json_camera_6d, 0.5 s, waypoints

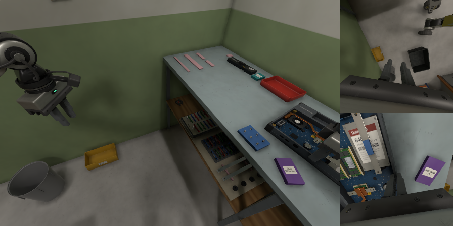R 465 138 447, 0 69 73, -86 37 -34, 6. L -319 16 440, 1 68 73, -12 73 -68, 24. Base. Camera 1308, 0 -69 -72
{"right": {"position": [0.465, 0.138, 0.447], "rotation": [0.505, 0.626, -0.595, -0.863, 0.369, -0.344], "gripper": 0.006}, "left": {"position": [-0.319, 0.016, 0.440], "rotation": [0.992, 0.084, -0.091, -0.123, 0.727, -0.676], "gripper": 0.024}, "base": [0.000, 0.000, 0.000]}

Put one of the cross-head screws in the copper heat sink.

{"right": {"position": [0.441, 0.139, 0.446], "rotation": [0.505, 0.626, -0.595, -0.863, 0.368, -0.346], "gripper": 0.000}, "left": {"position": [-0.319, 0.016, 0.440], "rotation": [0.992, 0.084, -0.091, -0.123, 0.727, -0.676], "gripper": 0.024}, "base": [0.000, 0.000, 0.000]}
